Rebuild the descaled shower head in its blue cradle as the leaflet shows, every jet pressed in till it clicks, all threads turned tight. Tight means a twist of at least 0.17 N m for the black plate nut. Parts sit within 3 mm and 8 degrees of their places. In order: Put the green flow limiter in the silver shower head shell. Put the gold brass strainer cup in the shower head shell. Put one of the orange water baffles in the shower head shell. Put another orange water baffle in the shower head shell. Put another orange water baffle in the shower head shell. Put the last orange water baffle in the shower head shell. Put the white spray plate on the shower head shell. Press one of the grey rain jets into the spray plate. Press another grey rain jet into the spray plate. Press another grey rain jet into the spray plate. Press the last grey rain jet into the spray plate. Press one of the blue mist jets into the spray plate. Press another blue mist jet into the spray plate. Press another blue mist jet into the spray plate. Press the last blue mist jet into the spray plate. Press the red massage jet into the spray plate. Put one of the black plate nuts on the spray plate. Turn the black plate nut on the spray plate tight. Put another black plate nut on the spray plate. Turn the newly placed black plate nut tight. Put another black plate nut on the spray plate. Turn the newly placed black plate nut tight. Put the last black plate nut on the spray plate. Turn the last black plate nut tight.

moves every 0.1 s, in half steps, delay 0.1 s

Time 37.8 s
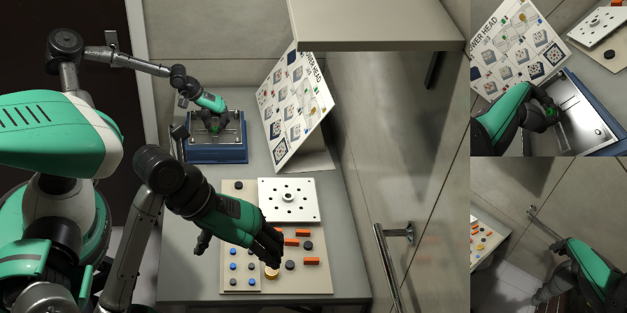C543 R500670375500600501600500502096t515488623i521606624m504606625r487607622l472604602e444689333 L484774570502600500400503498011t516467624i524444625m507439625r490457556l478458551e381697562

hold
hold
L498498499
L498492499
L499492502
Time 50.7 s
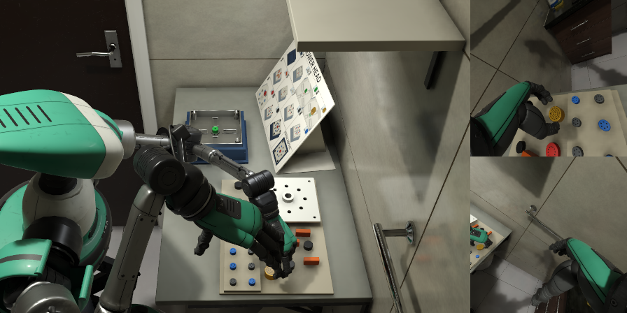C543 R500670375500600501600500501096t515488623i521606624m504606625r487607622l472604602e444689333 L524777442501600498449502586046t515483625i524423625m507422625r490459565l479460559e463753528

L502512501
L500518503
L499522502
L500520500
L500516500
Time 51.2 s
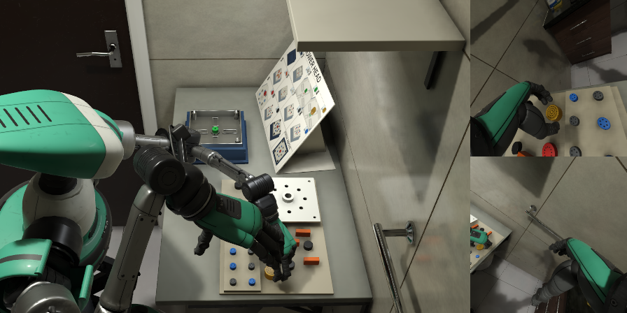C543 R500670375500600501600500501096t515488623i521606624m504606625r487607622l472604602e444689333 L524782442501600498450502587046t515483625i524423625m507422625r490459565l479460559e461755528

L500508500
L500504500
hold
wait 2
Lt500494500i500505500m500505500
L500498500501502498500
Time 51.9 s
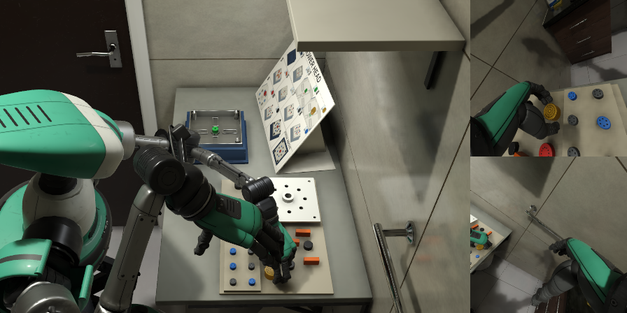C543 R500670375500600501600500501096t515488623i521606624m504606625r487607622l472604602e444689333 L524783442501600498450503587046t515483625i524423625m507422625r490459565l479460559e461755528

L500498500501500498500t500494500i500505500m500505500
L497500500500498500500t500495500i500504500m500505500
L497500500t500495500i500504500m500505500
L500500500500502500500i500504500m500505500
L502500501500500500500t500496499i500501500m499501500
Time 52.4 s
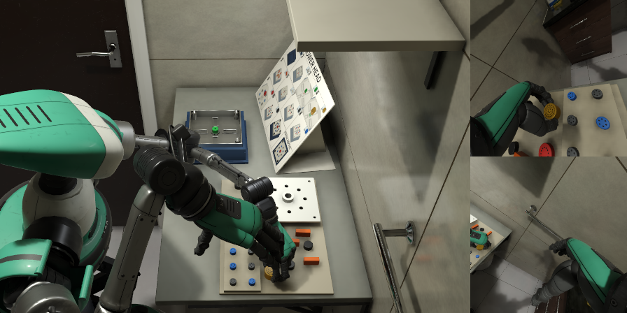C543 R500670375500600501600500502096t515488623i521606624m504606625r487607622l472604602e444689333 L524783442501600498450502587031t515476625i524430625m507430625r490459565l479460559e461755528

Lt501488497i499504499m499504498r500500499l500500499
Lt502481494i499507498m499507497r500500497l501500497
L500498500500502500500t502480494i499509498m500509497
Li499511498m500510497r500500497
L498496499500500500500t501482495r500500497l500500498
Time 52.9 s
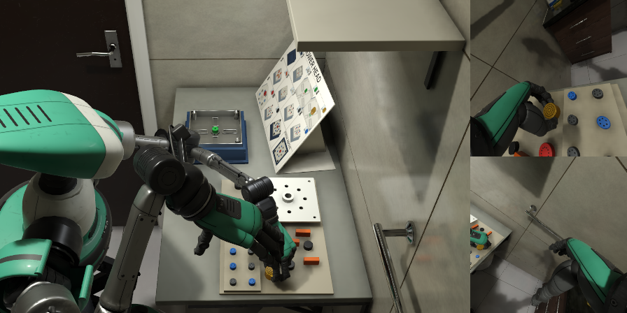C543 R500670375500600501600500501096t515488623i521606624m504606625r487607622l472604602e444689333 L524783442501600498451502587028t516473624i524430625m506430625r490459563l479460557e461755528

L498486499l500500498
L499476504500498500500t501481495r500500497l500500498
L496470517500496500500i498510497l500499498
L489470535500492500500r499499497l500499498
L481470557500486500500
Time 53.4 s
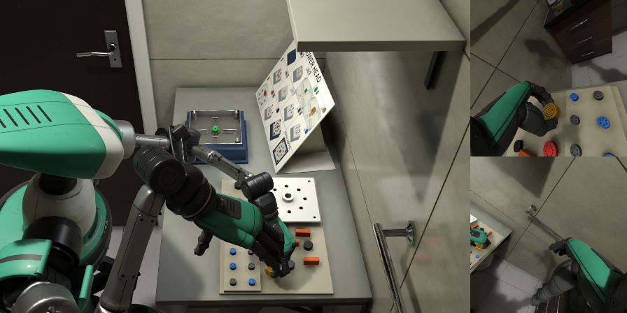C543 R500670375500600501600500502096t515488623i521606624m504606625r487607622l472604602e444689333 L523778445502600498449502586028t515474624i524431625m506431625r491459559l479460553e460753531

L476474574500482500500l500499498
L473478587500480500500r500499499
L470480595500478500500e441478576
L468482599500476500500
L468484599502476501500r500499499
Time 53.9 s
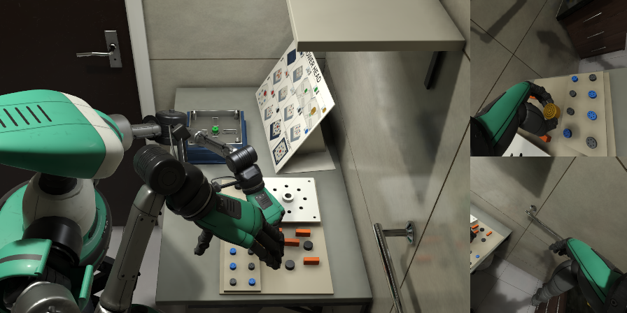C543 R500670375500600501600500502096t515488623i521606624m504606625r487607622l472604602e444688333 L516772466503600498434503575028t515474624i524431625m506431625r490458557l478459551e446749550

L468484599500476503500
L470484600500476503500
L470486600502476501500
L468488599500476500500
L468488599500476500500
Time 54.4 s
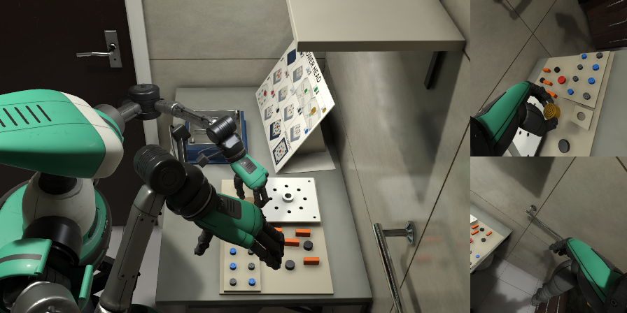C543 R500670375500600501600500502096t515488623i521606624m504606625r487607622l472604602e444688333 L508768493503600499419503558028t515474624i524431625m506431625r490457556l478459551e424736566

L468488599502476501500
L468488599502476501500
L469490602500476500500e409390502
L469492602500476500500e417404490
L469490602502476501500
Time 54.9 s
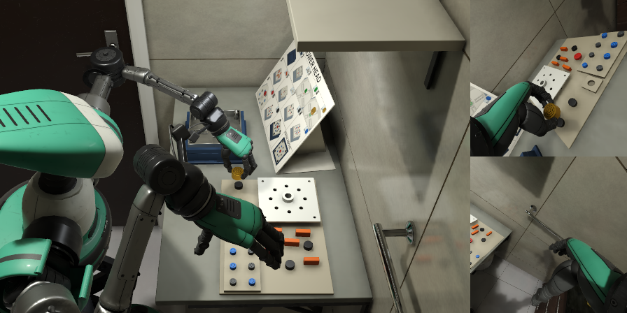C543 R500670375500600501600500501096t515488623i521606624m504606625r487607622l472604602e444689333 L500766519503600499408503539028t515474624i524431625m506431625r490457556l478459551e400709569

L469492602502476501500
L467494601502476501500
L467494601500476500500
L468494599500476500500
L468498596502478501500
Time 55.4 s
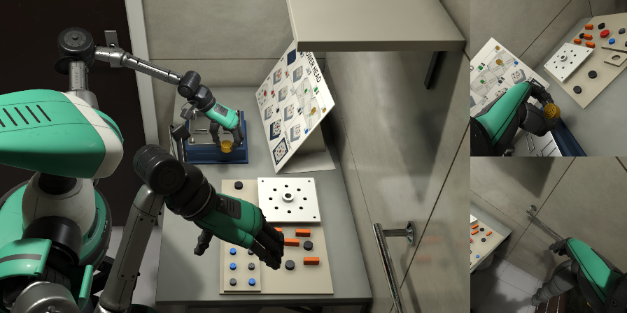C543 R500670375500600501600500502096t515488623i521606624m504606625r487607622l472604602e444689333 L491764546503600500402503517028t515474624i524431625m506431625r490457556l478459551e384696563

L472500592502478501500
L476504581502480501500
L477508567502484501500
L483514551500488500500
L490520533500492500500
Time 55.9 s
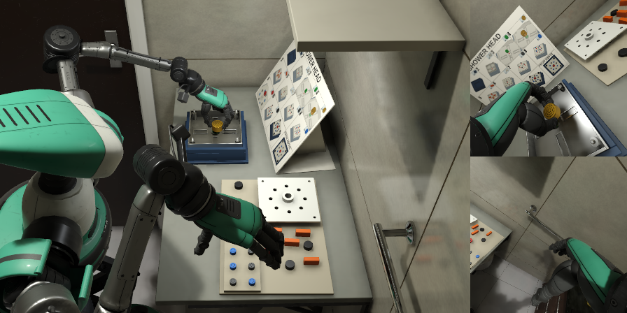C543 R500670375500600501600500502096t515488623i521606624m504606625r487607622l472604602e444688333 L485765568503600501400503500028t515474624i524431625m506431625r490457556l478459551e379695560

L494520516
L498518506
hold
hold
L498500499
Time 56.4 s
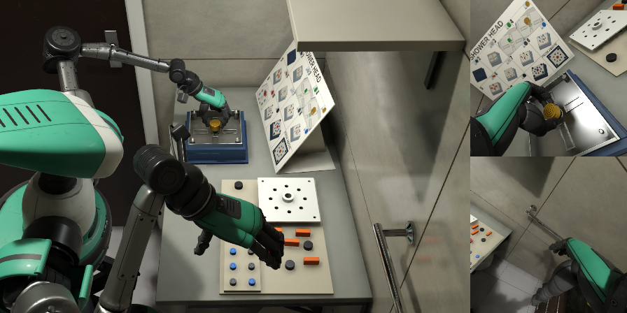C543 R500670375500600501600500501096t515488623i521606624m504606625r487607622l472604602e444688333 L484769571502600501400502497028t515474624i524431625m506431625r490457556l478459551e380695561

hold
L500500500500498500500t500481495
hold
hold
hold
hold
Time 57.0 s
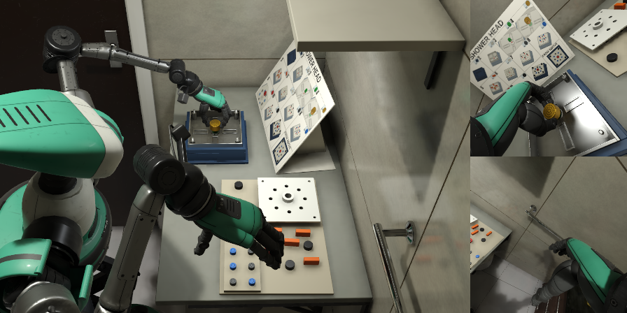C543 R500670375500600501600500502096t515488623i521606624m504606625r487607622l472604602e444688333 L484769571502600501400503496028t513474624i523431625m506431625r490457556l478459551e380695561

hold
Lt503480495
hold
hold
L498504499
L498508499
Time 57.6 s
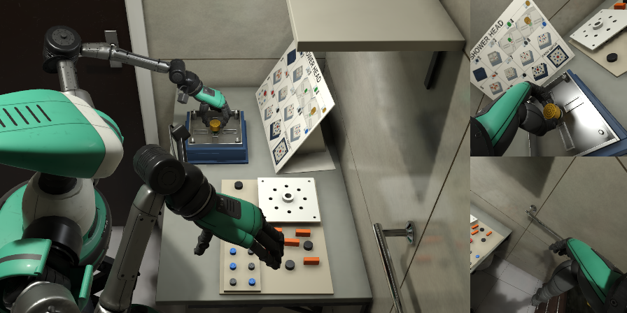C543 R500670375500600501600500502096t515488623i521606624m504606625r487607622l472604602e444688333 L484770571503600501400503496028t514474624i523431625m506431625r490457556l478459551e380695561

L498514499
L498516499
L500514500
L500510500
L500506500
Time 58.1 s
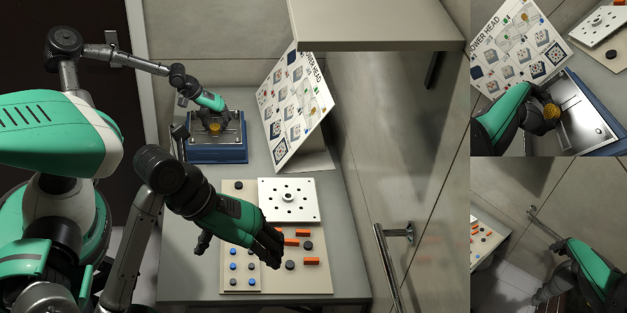C543 R500670375500600501600500501096t515488623i521606624m504606625r487607622l472604602e444688333 L483773571502600501400502496028t514474624i523431625m506431625r490457556l478459551e381695561

L500504500
L500502500
hold
hold
L500500500500502500500t501490498i499505499m500505499
Lt499500500i500501500m500501500
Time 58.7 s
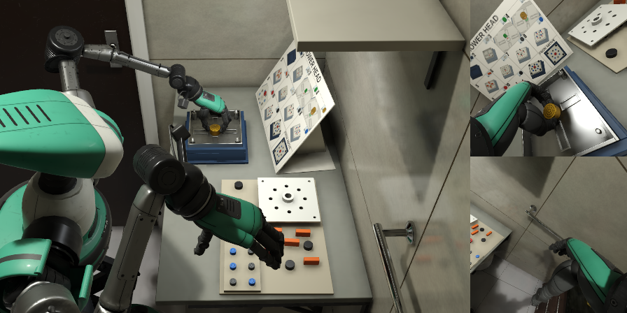C543 R500670375500600501600500501096t515488623i521606624m504606625r487607622l472604602e444688333 L484774571502600501400503497029t514474625i523431625m506430625r490457556l478459551e381695562

Lt500501500i500499500m500499500
Lt500501500i500498500m500498500
L498498499t500501500i500498500m500498500
L498496499t500502500i500497500m500497500
L500486500t501508500i500493500m500493500r500500503l500501501
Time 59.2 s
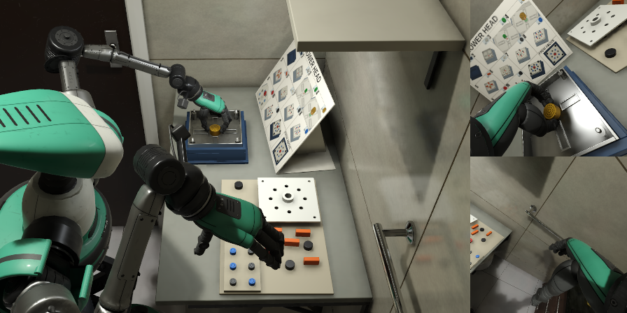C543 R500670375500600501600500501096t515488623i521606624m504606625r487607622l472604602e444688333 L483774571502600501400502497034t514477625i524428625m506427625r490457556l478459551e381695561

L501476496500502500500i500494500m500494500r500501504l501502505
L503468484500508500500t501505500i500497500m500497500r500502507
L506466468500516500500l500501503
L511474447500524500500r500499503l500500502
L514484431500530500500r500500502l500500502
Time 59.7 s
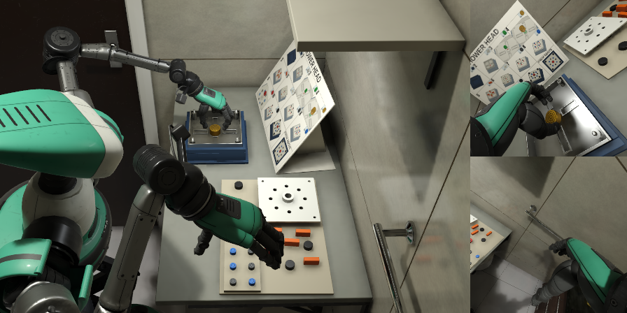C543 R500670375500600501600500501096t515488623i521606624m504606625r487607622l472604602e444688333 L485767564503600501400503508047t515484625i524423625m506422625r490459563l478461556e379696561

L516490422498534499500r500500502
L520492420498536499500l500500502
L520496420499536502500r500501501
L523498420499536502500r500501501
L526500420498536499500l501500501
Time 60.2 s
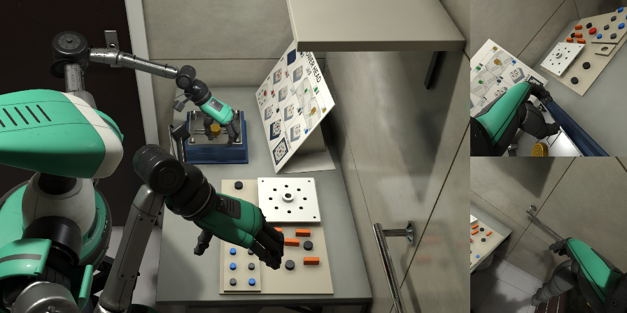C543 R500670375500600501600500501096t515488623i521606624m504606625r487607622l472604602e444688333 L490765543502600500408502540047t515484625i524423625m506422625r490460566l478461559e386702565

L528500421498536499500
L530502421500536500500
L533502421499534502500
L536504420499534502500
L540504421498536499500
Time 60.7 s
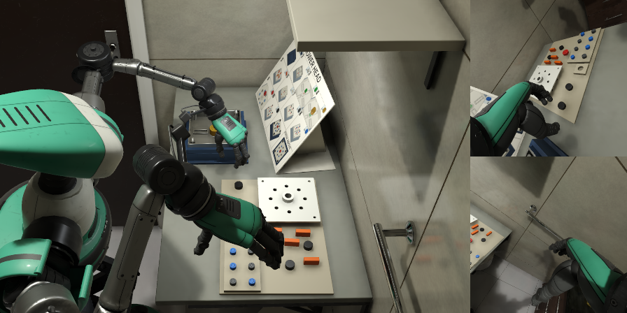C543 R500670375500600501600500501096t515488623i521606624m504606625r487607622l472604602e444688333 L498766522502600499426502567047t515484625i524423625m506422625r490460566l479461559e403715570

L543504421498536499500
L546504421500534500500
L549506421500534500500
L553506419498536499500
L556506419498536499500
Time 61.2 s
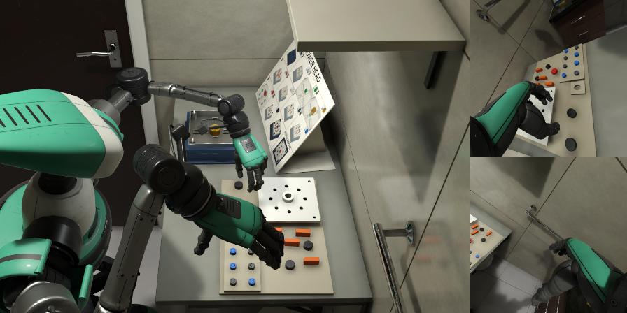C543 R500670375500600500600500501096t515488623i521606624m504606625r487607622l472604602e444688333 L511767501501600498452503588047t515484625i524423625m506422625r490460566l479461559e429735564

L557506420500536500500e604536439
L560508420500536500500
L561510418498534499500
L562512421500534497500
L561512425501532498500
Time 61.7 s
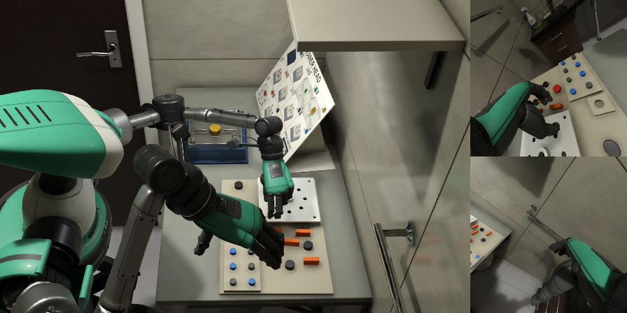C543 R500670375500600500600500501096t515488623i521606624m504606625r487607622l472604602e444689333 L527770480500600497483503599047t515484625i524423625m506422625r490460566l479461559e456742544

L554514433500528500500
L547518445498524499500
L534522460500518497500
L522524474501512498500
L512522486500506500500
